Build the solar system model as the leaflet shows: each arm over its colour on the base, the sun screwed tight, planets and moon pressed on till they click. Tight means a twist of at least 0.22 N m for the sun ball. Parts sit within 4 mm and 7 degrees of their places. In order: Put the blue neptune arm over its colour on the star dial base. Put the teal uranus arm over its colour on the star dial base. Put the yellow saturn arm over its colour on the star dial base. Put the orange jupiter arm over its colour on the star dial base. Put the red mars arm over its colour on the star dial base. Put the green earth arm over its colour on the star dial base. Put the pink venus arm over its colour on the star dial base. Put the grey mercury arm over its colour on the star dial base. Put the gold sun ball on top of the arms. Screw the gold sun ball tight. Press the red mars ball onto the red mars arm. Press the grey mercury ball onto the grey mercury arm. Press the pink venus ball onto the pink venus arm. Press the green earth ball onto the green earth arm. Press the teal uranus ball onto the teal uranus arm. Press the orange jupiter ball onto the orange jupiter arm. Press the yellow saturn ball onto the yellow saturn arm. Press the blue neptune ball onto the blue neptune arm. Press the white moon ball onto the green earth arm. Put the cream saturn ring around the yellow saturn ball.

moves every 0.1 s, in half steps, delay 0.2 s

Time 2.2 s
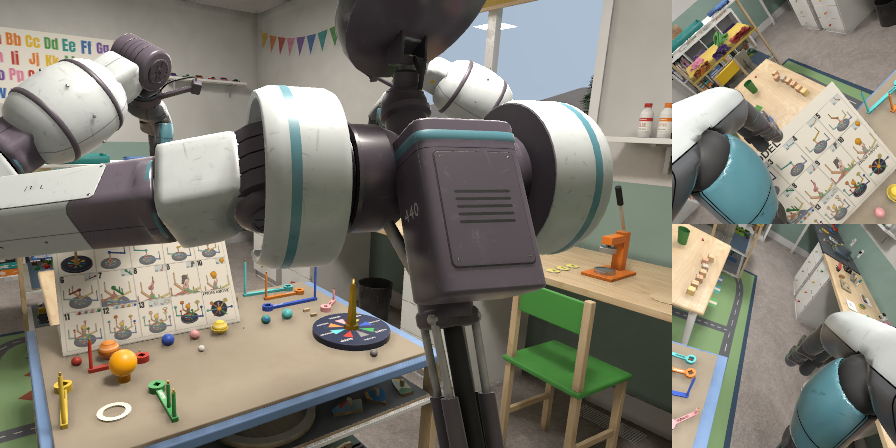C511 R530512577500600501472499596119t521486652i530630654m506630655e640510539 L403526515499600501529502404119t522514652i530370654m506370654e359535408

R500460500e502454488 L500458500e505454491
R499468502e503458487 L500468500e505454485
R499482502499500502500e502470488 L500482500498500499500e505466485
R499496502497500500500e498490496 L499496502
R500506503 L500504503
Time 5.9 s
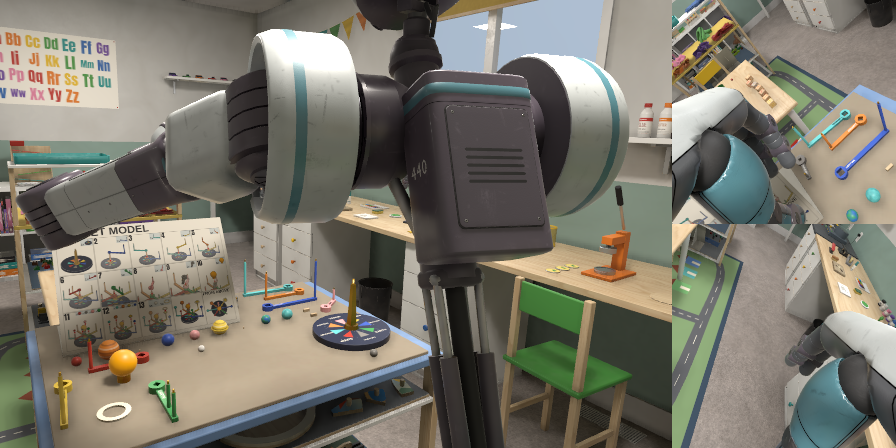C511 R569547644500600499471501596119t521486652i530630654m506630655e646517531 L461555557500600499535499406040t522474653i534413654m509412654e385541467

L561560607503498500500t499500500i500499500m501500500
L557566606504498501500m500499500
L546576600504496501500t500501500e565524550
L519594577e540530521
L483610548503498500500e519552484
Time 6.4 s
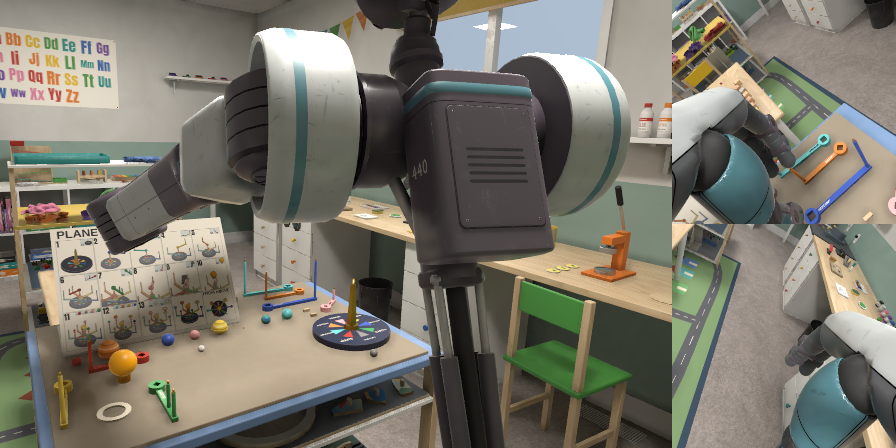C511 R570547645500600500471500596119t521486652i530630654m506630655e646517531 L476571584500600499537499407038t521471653i534413654m509413654e404548484

L448616511
L425612483
L417604468
L419598465
L437576472e461518438
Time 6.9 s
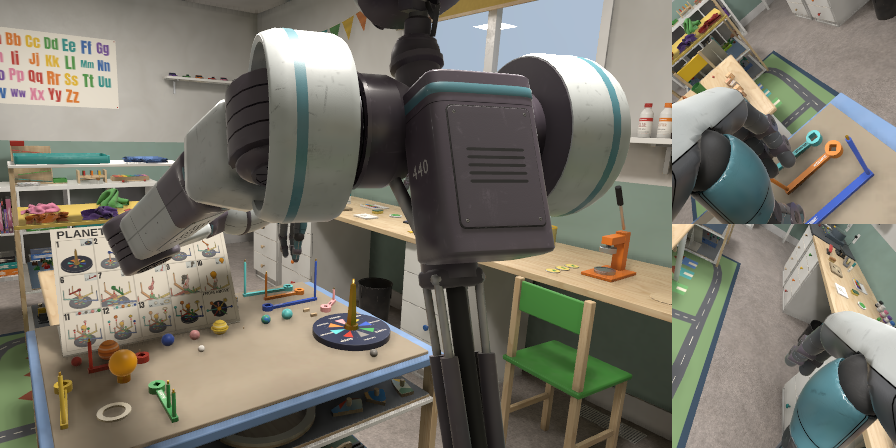C511 R569547645500600500471500596119t521486652i530630654m506630655e646517531 L466597588499600499538499407038t521471653i534413654m509413654e401560473

L456554481
L477528490
hold
L497502500
hold
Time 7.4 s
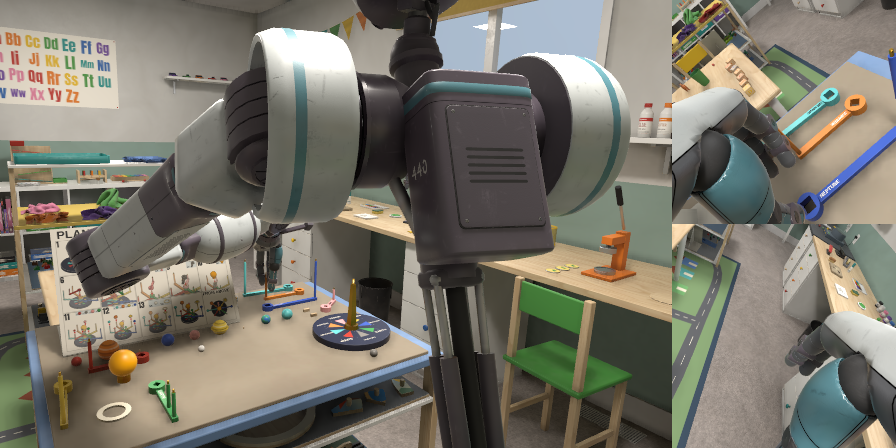C511 R569547645500600500471500596119t521486652i530630654m506630655e647517531 L454611582500600500537500407038t521471653i534413654m509413654e396563464

hold
hold
L501518498
L501540496
L502560494
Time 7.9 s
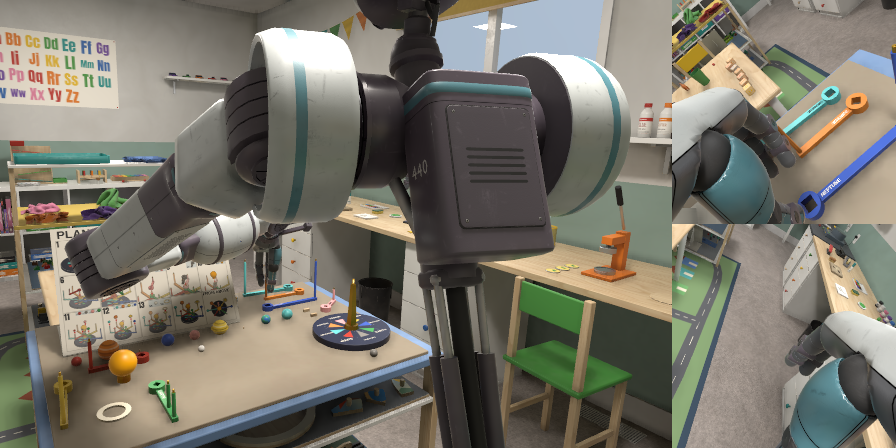C511 R569547645500600500471500596119t521486652i530630654m506630655e646516531 L453613582500600500537500407038t521471653i534413654m509413654e396564463

L501564496e508522488
L503554497501500498500e505516491
L500538500
L500516500
hold
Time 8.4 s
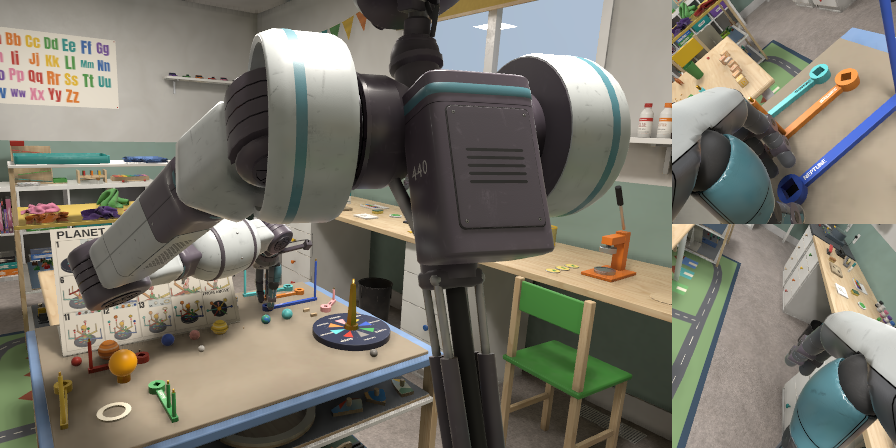C511 R569547645500600500471500596119t521486652i530630654m506630655e646517531 L454626581500600500537500407038t521471653i534413654m509413654e398569461

hold
Lt500499500i500501500m500501500
Lt500495500i500505500m500504500
hold
Li500505500m500504500
Lt500497500i500505500m500504500
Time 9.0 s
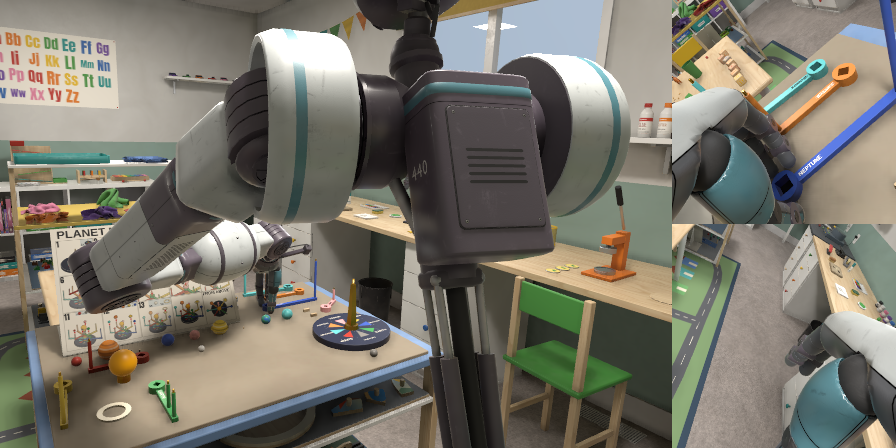C511 R569547645500600500471500596119t521486652i530630654m506630655e646517531 L454627581500600500537500407031t521468653i534416655m509416654e398569461

Lt500497500i500505500m500504500
Lt500497500i500505500m500504500
L500502500t500497499i500502499m500501499
Lt501485496i499507498m500506498
Lt502475492i498512496m499510496
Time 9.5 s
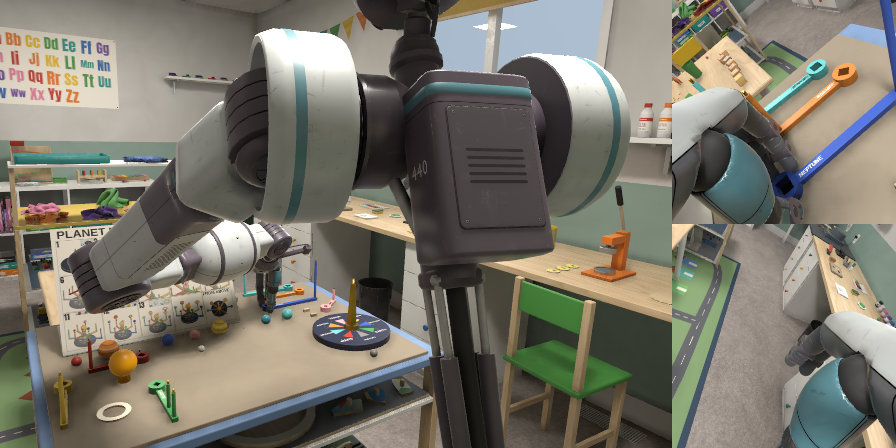C511 R569547645500600500471500596119t521486652i530630654m506630655e646517531 L454627581500600500537500407026t522466653i534420655m509420654e398569461

Lt503472491i498514496m499512495
Li498515495m499513494
Lm500514495
Lt502480494i498511496m500510496
Lt502482495i498510497m500509497
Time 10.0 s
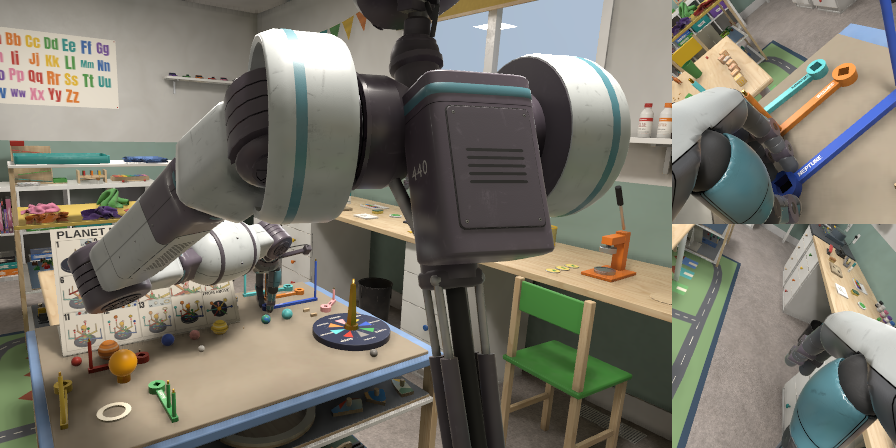C511 R569547645500600500471500596119t521486652i530630654m506630655e646517531 L454627581500600500537500407022t521463652i535422654m508420654e398569461

L500498500
L503480500
L508460497
L530440481t503480494
L554430465e500488513
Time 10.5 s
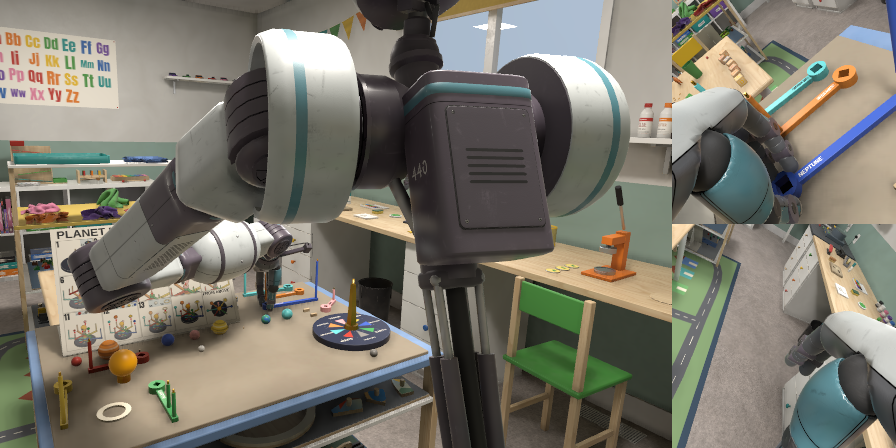C511 R569547645500600500471500596119t521486652i530630654m506630655e646517531 L455622580500600500538500407022t521463653i534421654m509420654e397568461

L573422455t503479494i498511497m500510496e506490518
L583422450499498502500t503476492i497513496m500512495e513492524
L586426445t504473491i497514496m500513495
L589430445
L592436442m499513495
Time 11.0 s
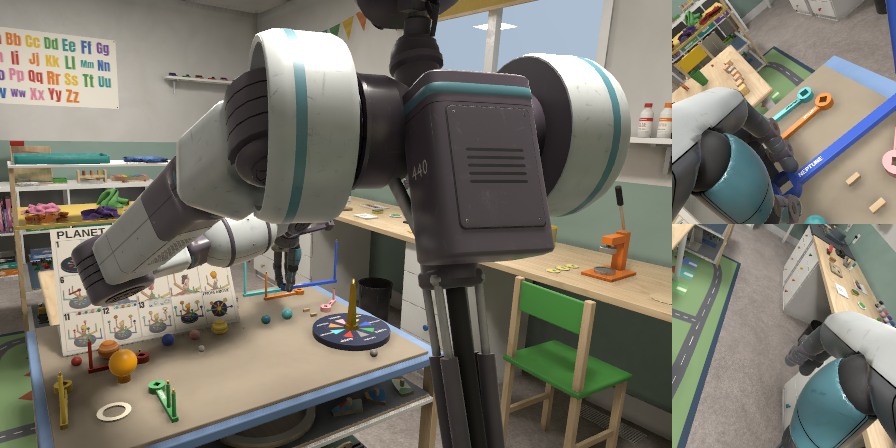C511 R569547645500600500471500596119t521486652i530630654m506630655e646516531 L473604569500600501538501408022t521463653i534421654m509420654e399566465

L596440440e542504544
L597446438e551504548
L597454438e559508551
L597462438499498502500e566512549
L592466445e570512547
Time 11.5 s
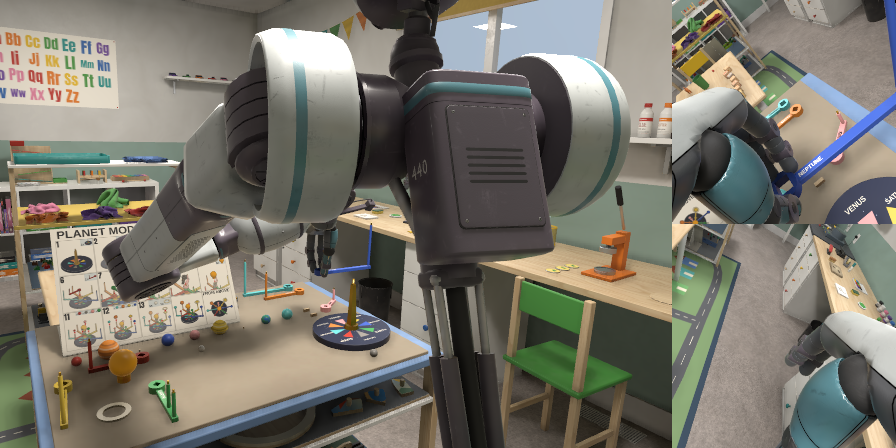C511 R569547645500600500471500596119t521486652i530630654m506630655e646517531 L500589552500600501539501408022t521463653i534421655m508421654e410568476

L572474456e558508537
L547484469e540504527
L523492485e521500515
Le509498508
hold
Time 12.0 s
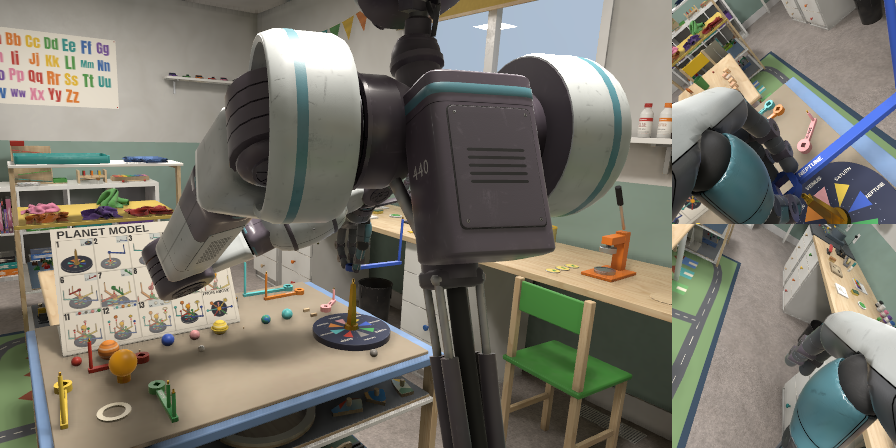C511 R569547645500600500471500596119t521486652i530630654m506630655e646517531 L513584544500600501540501408022t521463653i534421655m508421654e422570484

L500500500
L501502498498500499500
L503514500498500496500
L503530503501500493500
L500544503502502494500
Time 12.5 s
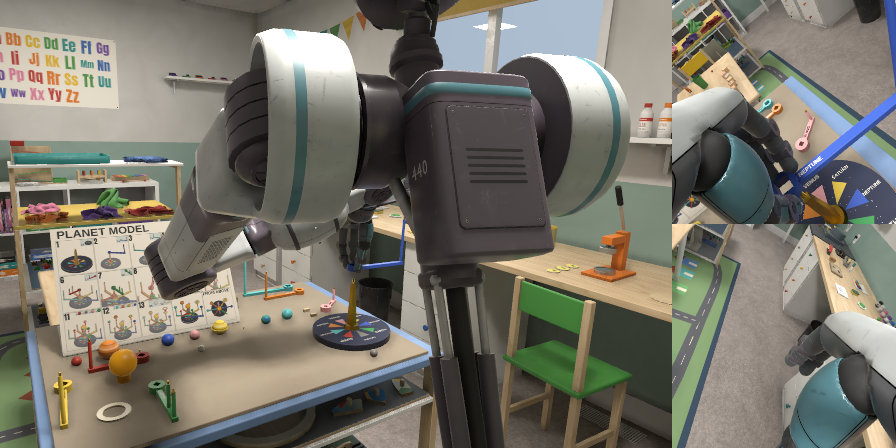C511 R569547645500600500471500596119t521486652i530630654m506630655e646517531 L514585544501600500540500408022t521463653i534421655m508421654e423571483

L499552502501502496500
L500558500e491518474
L502560501501498498500e491516477
L502562501e494518476
L501562498e495520475
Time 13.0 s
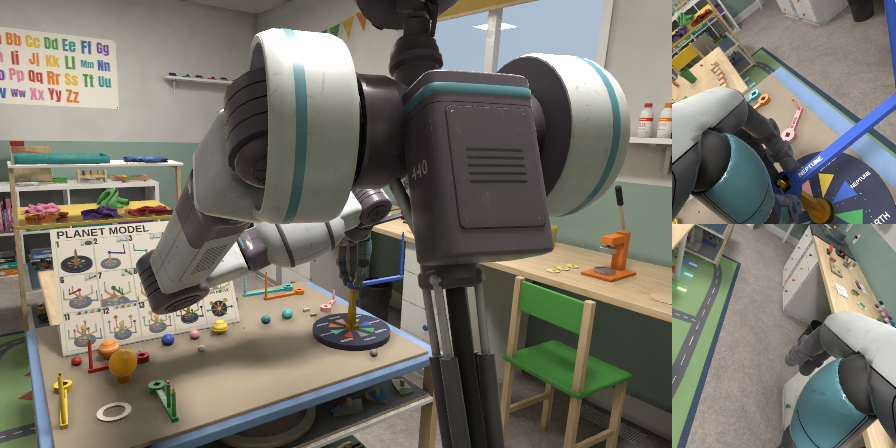C511 R569547645500600500471500596119t521486652i530630654m506630655e646517531 L514600544504600501539499408022t521463653i534421655m508421654e420576477

L500560500e497520476
L500560500e497518476
L500558500e497518479
L500552500e498514480
L500540500e500512484
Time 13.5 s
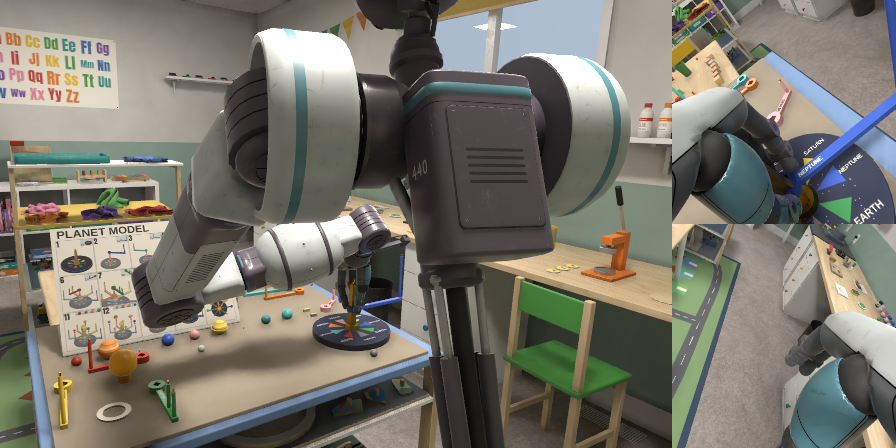C511 R569547645500600500471500596119t521486652i530630654m506630655e646517531 L514614544504600501539499408022t521463653i534421655m508421654e420581471

L502526501e501508490
L503516500
hold
hold
hold
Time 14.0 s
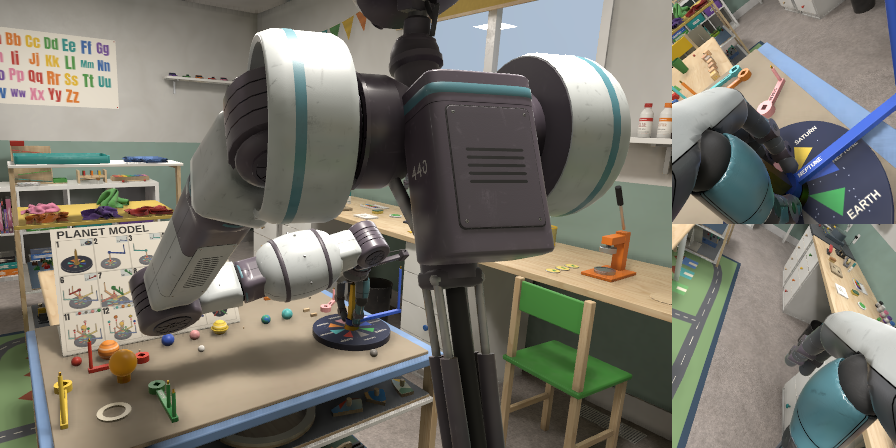C511 R569547644500600500471500596119t521486652i530630654m506630655e646517531 L514620544504600501540499408021t521463653i534422655m508421654e420582469

Lt502486497i499507498m500506498
R500500500 Lt500499500i500501500m500501500
Lt500501500i500499500m500499500
hold
Lt501500500i500499500m500499500
Lt501500500i500499500m500499500
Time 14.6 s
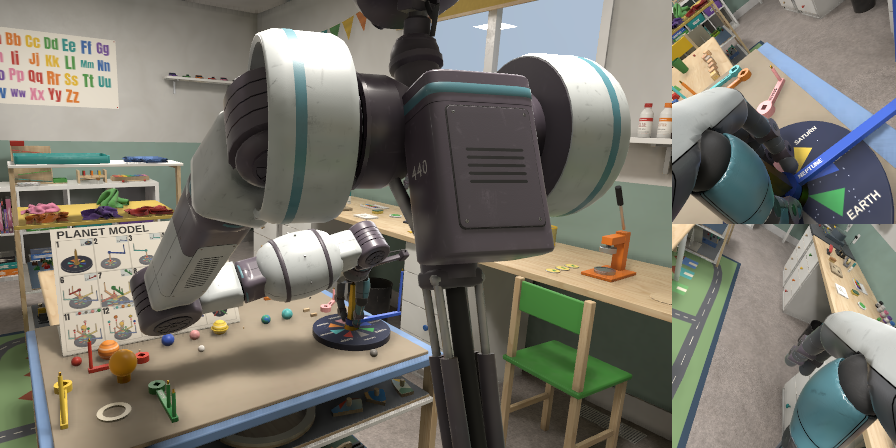C511 R569547644500600500471500596119t521486652i530630654m506630655e647517531 L514620545504600501539499408026t521466653i534420655m508418654e420583469

Lt501504500i500495500m500495500
Lt501506500i500493500m501493500
Lm501493500
Lt500503500m501498500
hold
hold
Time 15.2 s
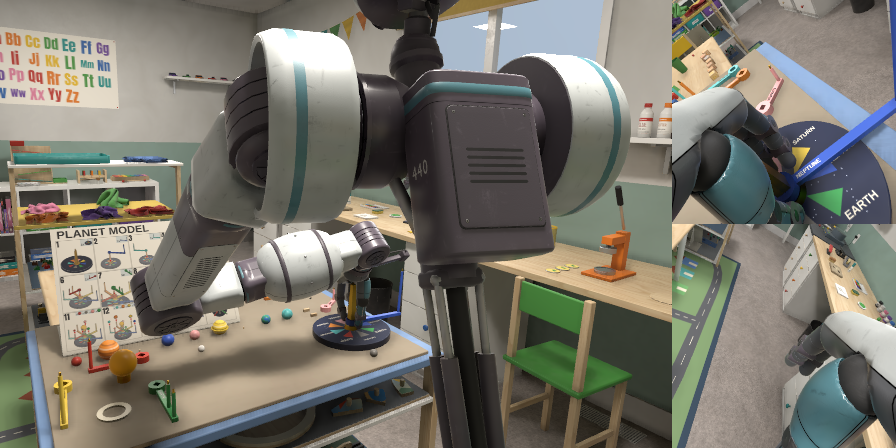C511 R569547644500600500471500596119t521486652i530630654m506630655e647517531 L514620545504600501539499408038t521472653i534413655m509412654e420583469

L498490499
L498468499
L498434499e497480521
L500402500e499468536
L500380500e505462546
L501372498e510458550
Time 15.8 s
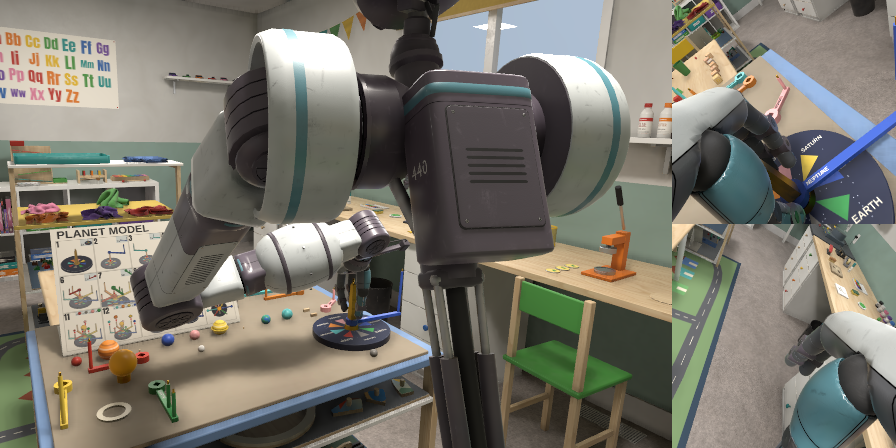C511 R569546644500600500471500596119t521486652i530630654m506630655e646517531 L514605544504600501539499408038t521472653i534413655m509412654e420579473

L489398522499506502500
L465450562499512502500
L445500592499518502500
L434524604499520502500e454468492
L432530610502522501500e457466492
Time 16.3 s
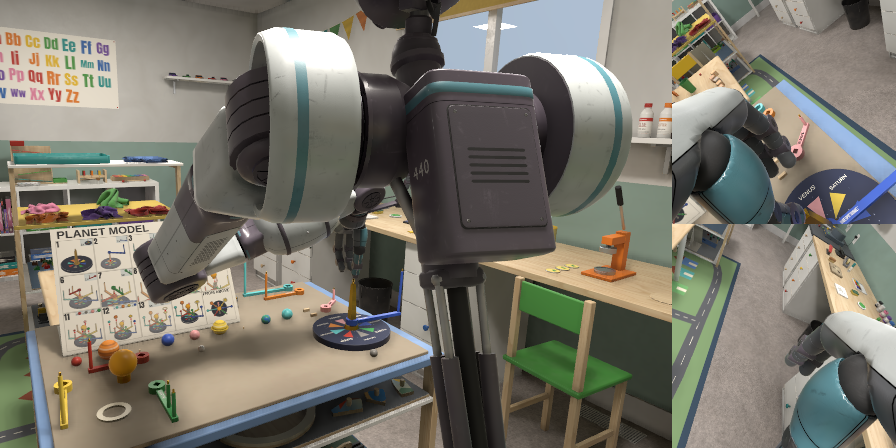C511 R569547644500600500471500596119t521486652i530630654m506630655e647517531 L506590558503600500531499405038t521472653i534413655m509412654e416569480

L433534609503522500500e464472493
L436536609503522500500e474478496
L435536610503520500500e483480501
L434534612503520500500e491478508
L432534610503522500500e497480513
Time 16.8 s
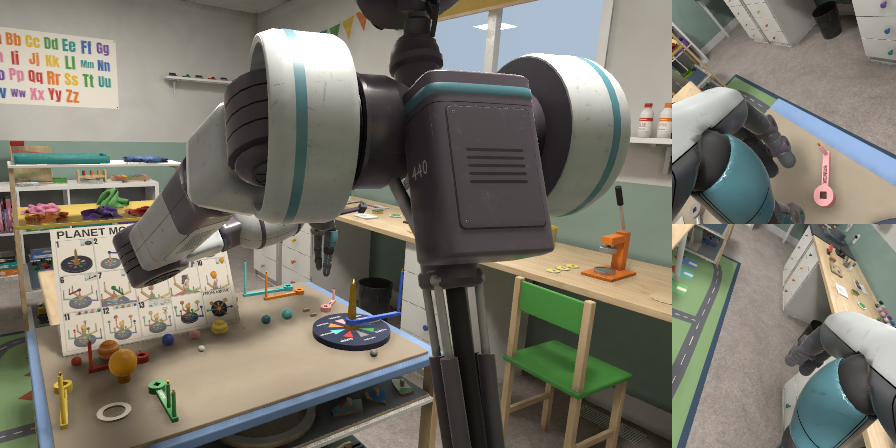C511 R569546644500600500471500596119t521486652i530630654m506630655e647517531 L489599586501600499512499401038t521472653i534413655m509412654e409562480

L433536609503522500500e504482520
L435534610504520498500e515480526
L436534609504520498500e524478534
L437532604503520500500e533478539
L449530588503518500500e534484537
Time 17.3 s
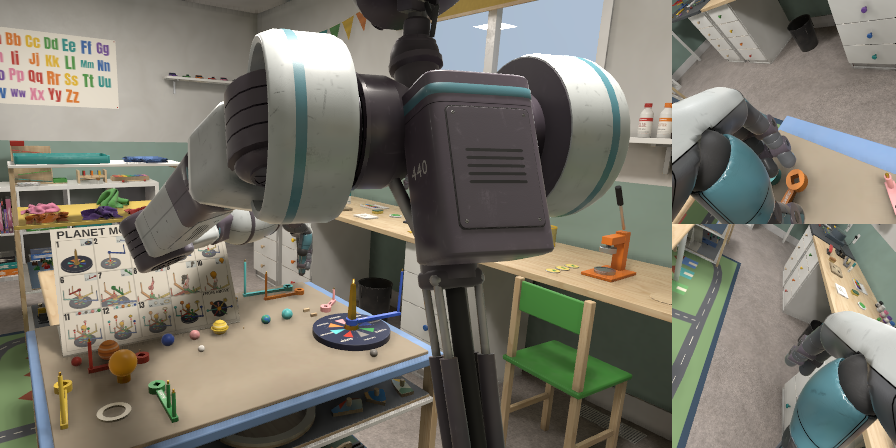C511 R569546644500600500471500596119t521486652i530630654m506630655e647516531 L474608611501600499494499400038t521472653i534413655m509412654e412555487

L461520567504512501500e529486527
L478512539504506501500
L490502515
L497500503
hold
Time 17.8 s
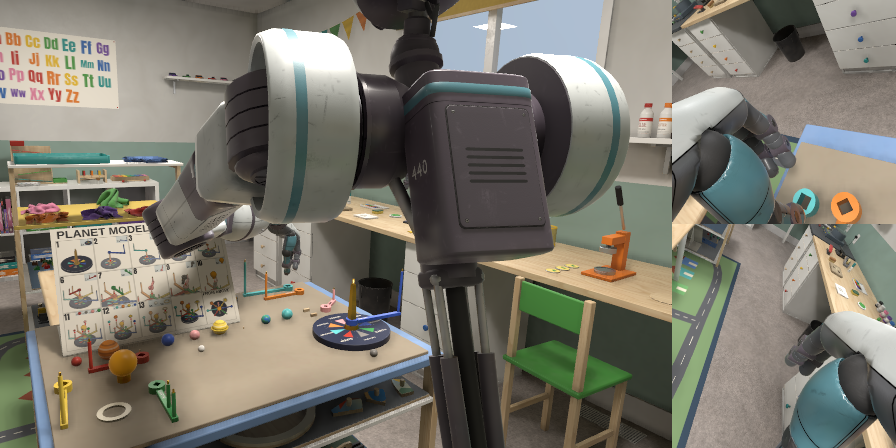C511 R569547644500600500471500596119t521486652i530630654m506630655e646517531 L465613626500600500485500401038t521472653i534413655m509412654e419552494

hold
hold
L500520500
L497540500500502500500
L497560500
L497562503
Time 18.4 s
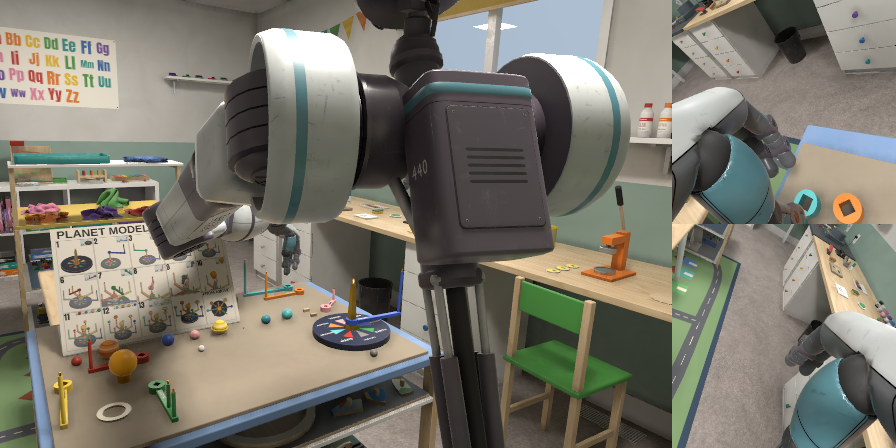C511 R569547644500600500471500596119t521486652i530630654m506630655e647517531 L465617626500600500484500401038t521472653i534413655m509412654e420554494

L500554500
L500536500
L500518500
hold
hold
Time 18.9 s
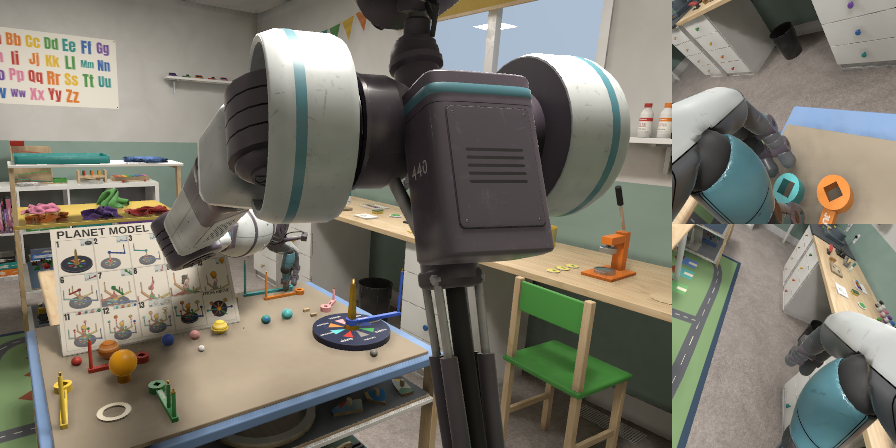C511 R569547645500600500471500596119t521486652i530630654m506630655e647517531 L464628626500600500484500401038t521472653i534413655m509412654e424558493

Lt500498500i500502500m500501500
Lt500495500i500505500m500504500
hold
Lt500495500i500506499m500504500
Lt500496500i500507499m500504500
L498504499t500496500i500506500m500504500
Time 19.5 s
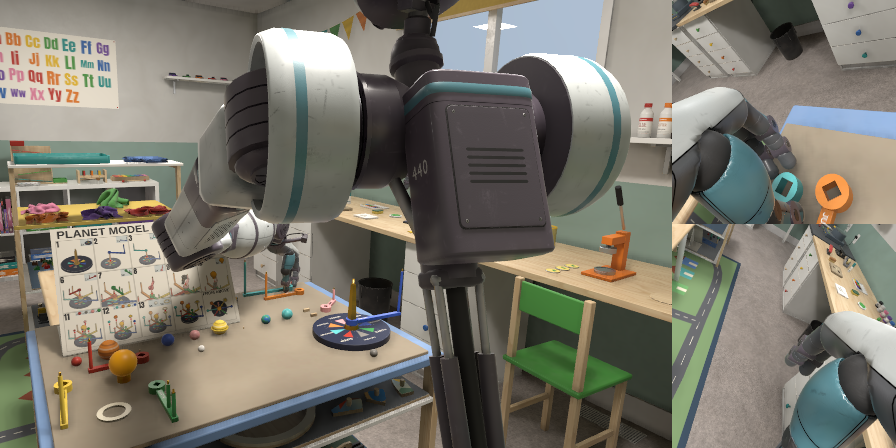C511 R569547644500600500471500596119t521486652i530630654m506630655e647517531 L464628626500600500484500401031t521468653i534417655m509416654e424558493

Lt500496500m500504500
Lt500501500i500499500m500504500
Lt500494499i499503499m500502500
Lt501483495i498508497m500506497
Lt502472491i498513496m499510495
Lt503470490i498513496m499512495
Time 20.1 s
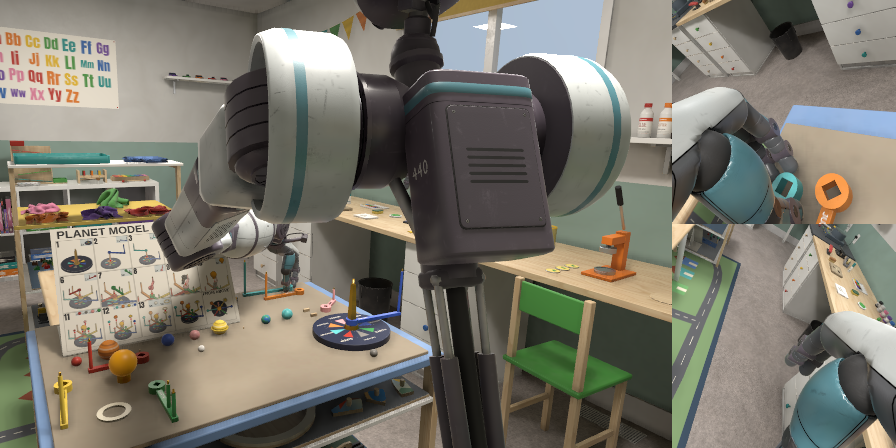C511 R569547644500600500471500596119t521486652i530630654m506630655e647517531 L464628626500600500484500401023t521465653i533422654m509421654e424558493

Li498514496
hold
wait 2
L500482500
L500456500e482478503
L500416500
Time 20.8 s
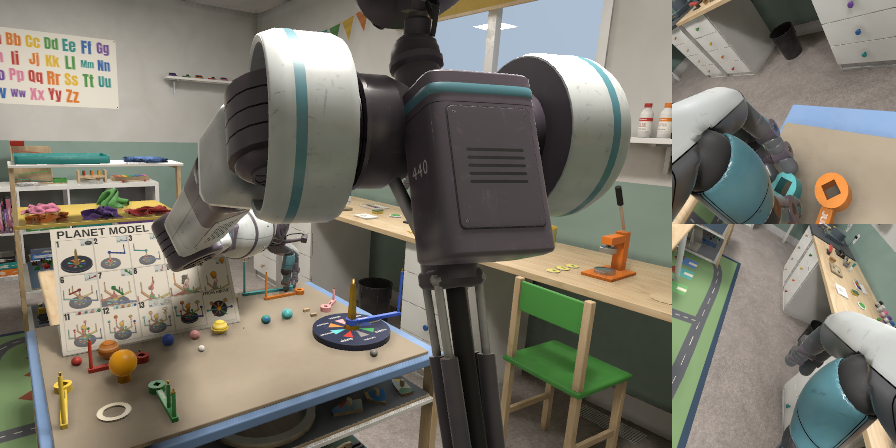C511 R569547644500600500471500596119t521486652i530630654m506630655e647517531 L464627626500600500484500401022t521464653i534423654m509421654e423558493

L504392493
L520388467
L536402439
L551432412497498500500e449492467
L563458396497496500500e456504462
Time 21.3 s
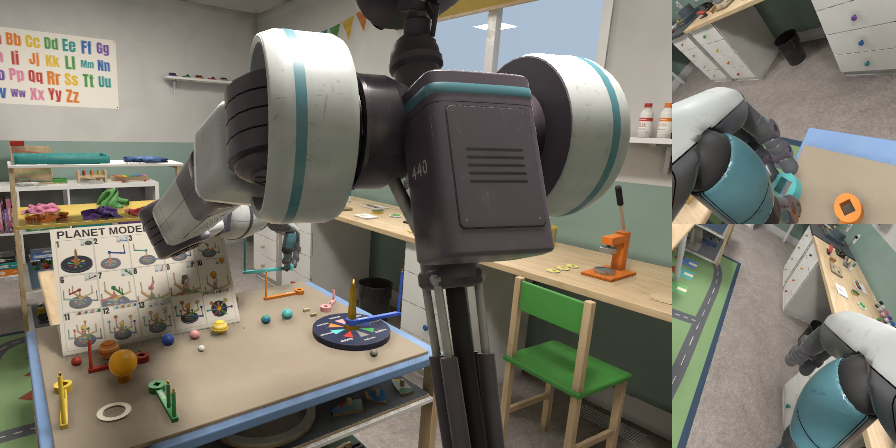C511 R569547644500600500471500596119t521486652i530630654m506630655e647517531 L468602620500600501484501401022t521464653i534423654m509421654e413551491

L568476387497496500500e464514462
L568478387e472516465
L568480387497498500500e478516471
L571478387497496500500e487516476
L569480385e494514482
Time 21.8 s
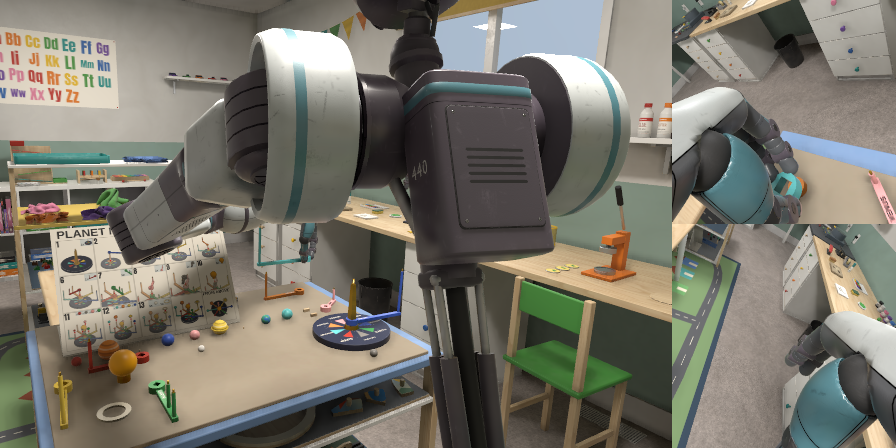C511 R569547644500600500471500596119t521486652i530630654m506630655e647517531 L483594595500600502487501401022t521464653i534423654m509421654e404554481

L569480385497498500500e499514489
L571480387497498500500e505516494
L569480388497496500500e513518500
L567478391e519516506
L561480397496498502500e523516510
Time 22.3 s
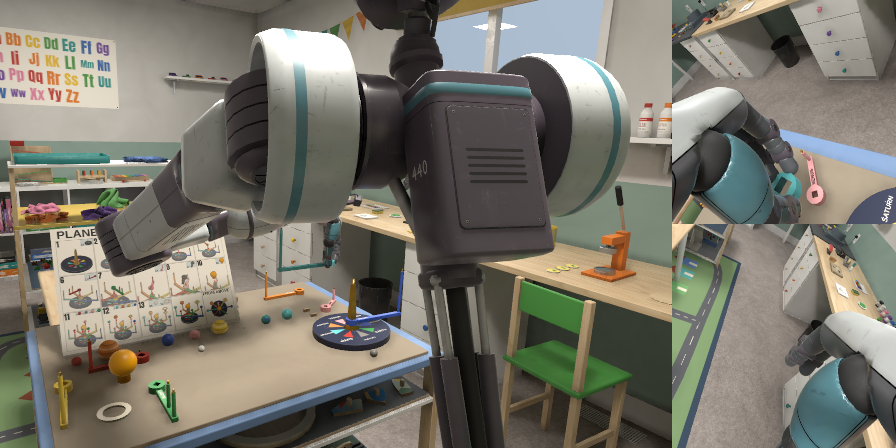C511 R569546644500600500471500596119t521486652i530630654m506630655e647517531 L503587563500600502491502400022t521464653i534423654m509421654e403558477

L550484419496498502500e524512512
L534490445e519508511
L518498473e512506508
Le506502505
L501500498
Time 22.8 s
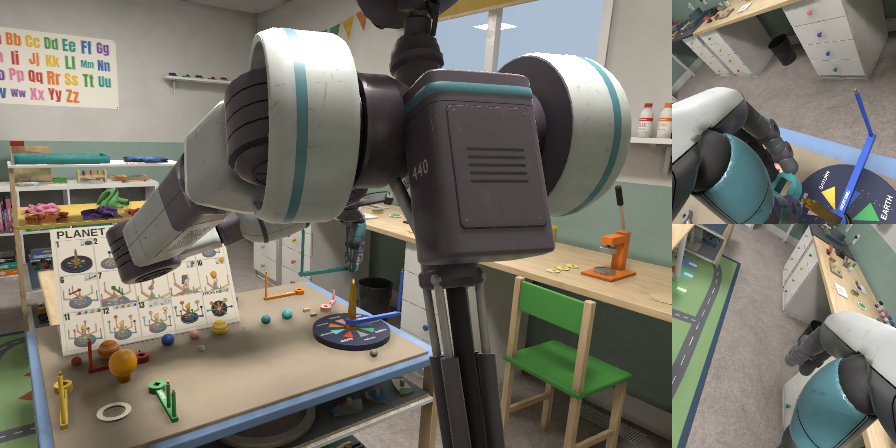C511 R569547644500600500471500596119t521486652i530630654m506630655e646517531 L514584544500600501492501400022t521464653i534423654m509421654e408562479

hold
L500502500
L500514500501498498500
L500528500503496497500
L500540500
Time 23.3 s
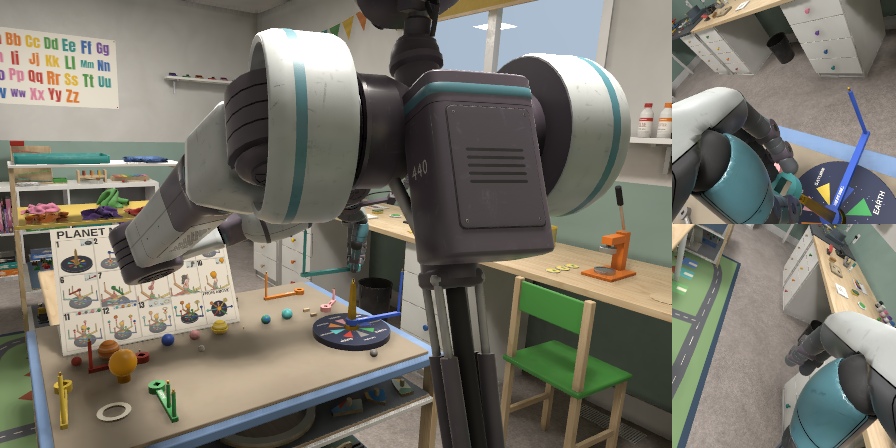C511 R569547644500600500471500596119t521486652i530630654m506630655e647517531 L514585544500600501493501400022t521464653i534423654m509421654e408562478

L500546503503498500500
L500552500e496518480
L500556500e496518480
L500558500e498520477
L500558500e500522476
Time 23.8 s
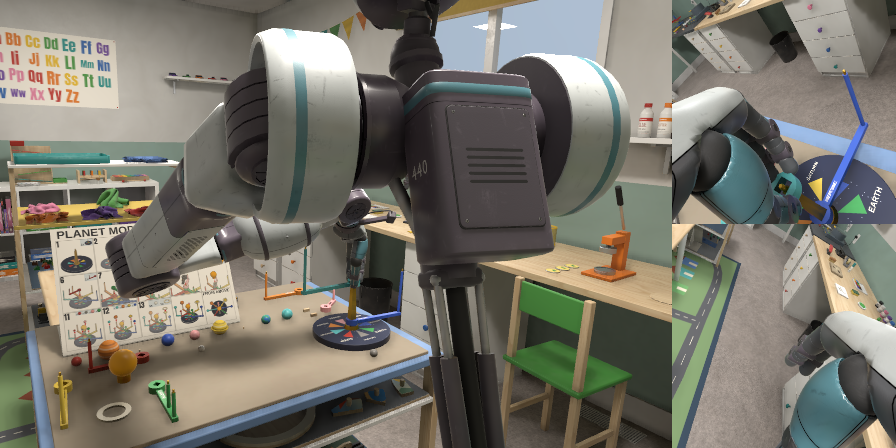C511 R569547644500600500471500596119t521486652i530630654m506630655e647517531 L514599544501600502494502400022t521464653i534423654m509421654e407568473

L499556502e500520479
L500558500e500522479
L502552501e500520482
L500546500e500516484
L500538500t505473491i498514495m500513494e500514487
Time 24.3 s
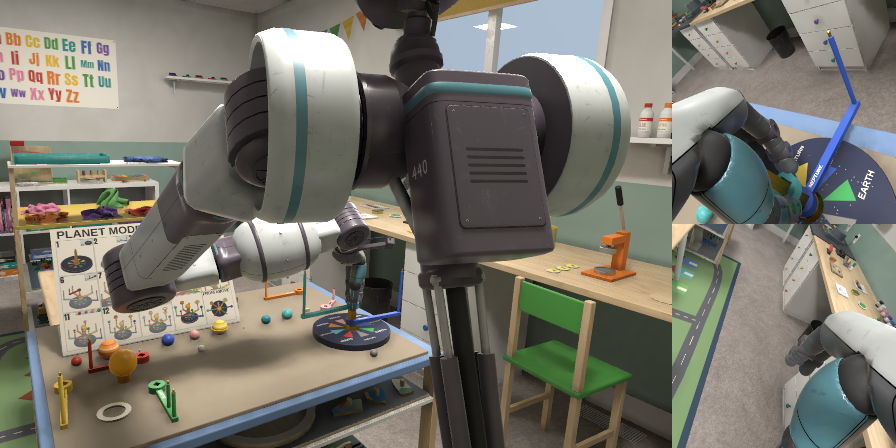C511 R569547644500600500471500596119t521486652i530630654m506630655e646516531 L514612545501600502494502400022t520464653i534423654m509421654e408573468

L502524501501500498500e501510490
L502512501e500504494
hold
hold
hold
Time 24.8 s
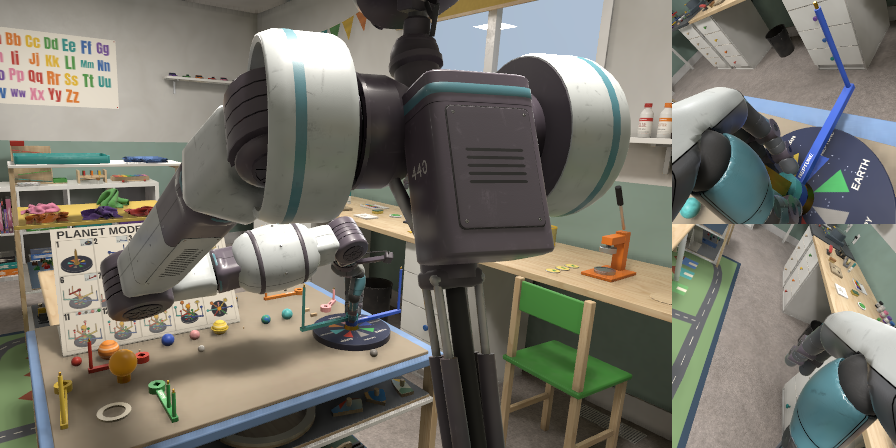C511 R569547644500600500471500596119t521486652i530630654m506630655e646517531 L514617545501600503494503400021t521464653i534424654m509421653e408575466

Lt502486496i499507498m499506498
Lt500499500i500500501m500501500
Lt500501500i500499500m500499500
hold
Lt501500500i500499500m500499500
Lt501500500i500498500m500499500
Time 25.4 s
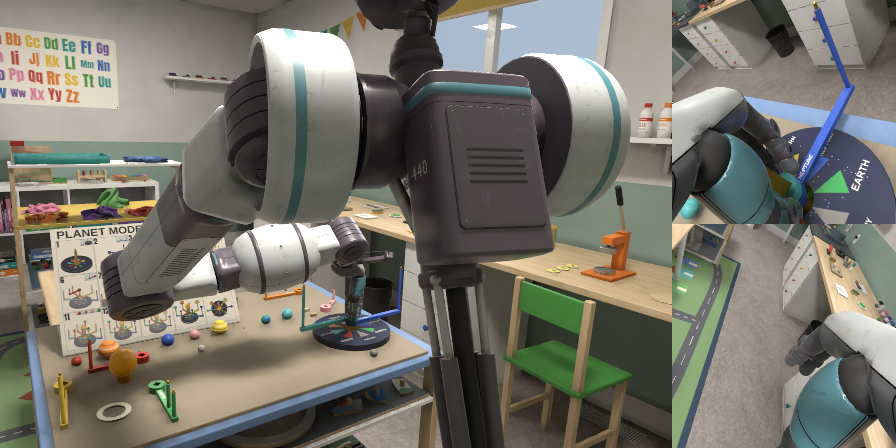C511 R569547644500600500471500596119t521486652i530630654m506630655e647517531 L514617545501600503494503400025t520467653i534422654m509420654e408575466

Lt501504500i500494500m500495500
Lt501506500i500492500m500492500
hold
Lt500501500m500497501
L500488500
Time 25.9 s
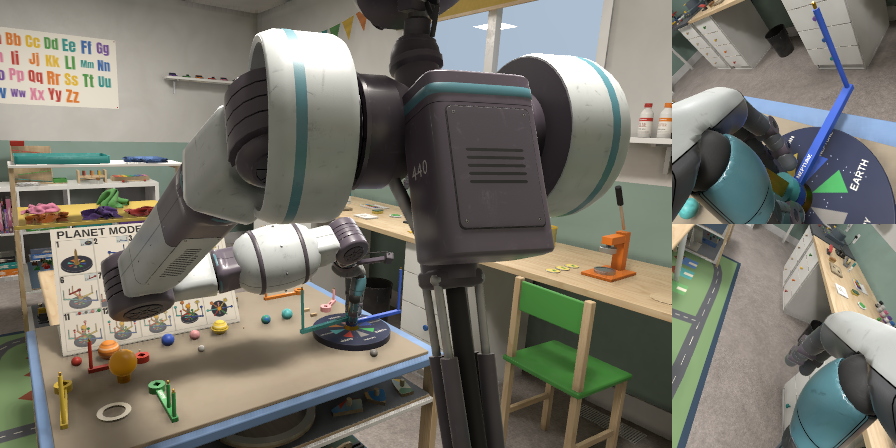C511 R569547644500600500471500596119t521486652i530630654m506630655e647517531 L514618545501600503494503400038t522472653i534415654m509413654e408575466

L500464500i500499500
L500432500
L500400500e496462536
L498380499e498452546
L497370497499498502500e500448550
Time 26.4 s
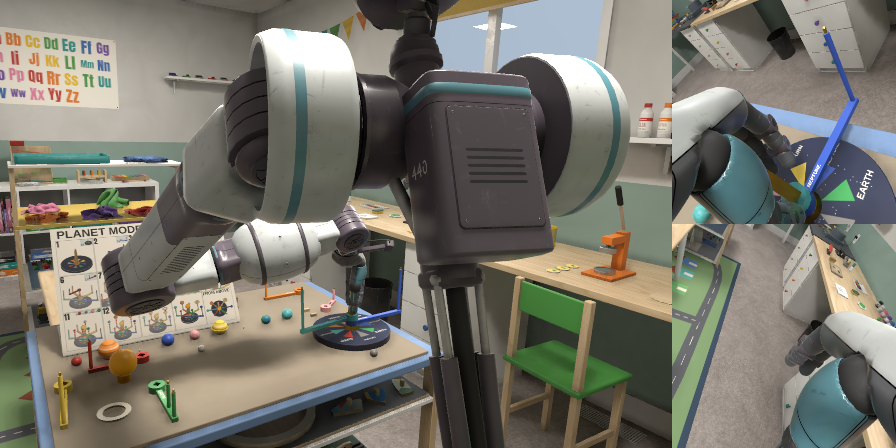C511 R569547644500600500471500596119t521486652i530630654m506630655e646517531 L514601545502600503494503400038t521471653i534413655m509412655e407571470

L473392482497486500500e492460528
L434430460497468500500e475480492
L403476441497452500500e460502458
L390506432499444502500e457514437
L388520431499442502500e456516428
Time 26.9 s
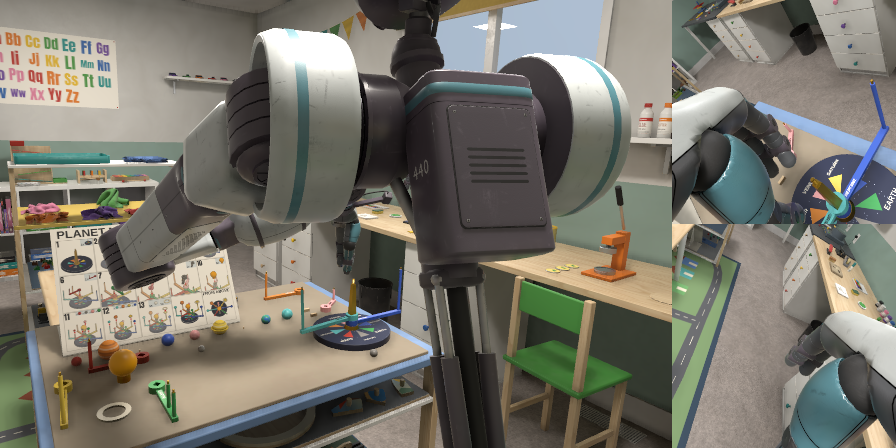C511 R570547645500600500471500596119t521486652i530630654m506630655e647517531 L503582537502600502515502401038t521471653i534413655m509412655e402564471

L388524431496442502500e456516423
L391526433496444502500e449496430
L396522437497446503500e428434455
L397522436497446503500e413384473
L390520435497444503500e414368471
